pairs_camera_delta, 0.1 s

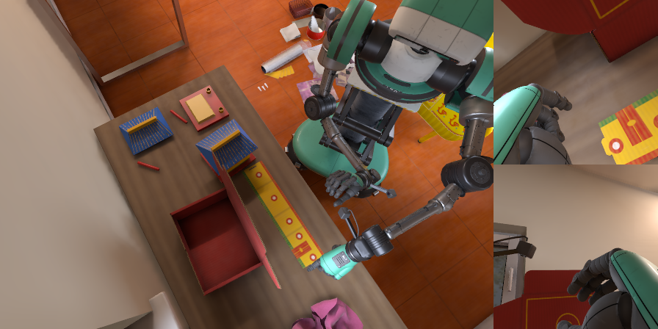R 280 105 985, -72 61 -34, -25 -68 -69, 31, tips 15 23 124, 21 70 125, 4 70 125, -12 71 122, -28 72 109. L 243 292 984, 2 28 96, 83 -54 14, 72, tips 15 12 123, 15 -105 124, 6 -44 74, -10 -40 66, -21 -39 60. Base. Camera 1135, 0 -34 -94

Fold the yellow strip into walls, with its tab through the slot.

R: position x=+0 y=+0 z=+0 rotation rx=+0.0 ry=-0.1 rz=+0.0 grip=-1 thumb thumb_x=+0 thumb_y=-1 thumb_z=+0 index index_x=+0 index_y=-1 index_z=+0 ring ring_x=+0 ring_y=+0 ring_z=+0 little little_x=+0 little_y=+0 little_z=+0 | L: position x=-6 y=+26 z=+33 rotation rx=-3.3 ry=-0.6 rz=+2.3 thumb thumb_x=+0 thumb_y=+0 thumb_z=+0 index index_x=+0 index_y=+0 index_z=+1 middle middle_x=+0 middle_y=+0 middle_z=+0 ring ring_x=+0 ring_y=+0 ring_z=+0 little little_x=+1 little_y=+0 little_z=+0 | base forward=+0 left=+0 turn_left=+0.0
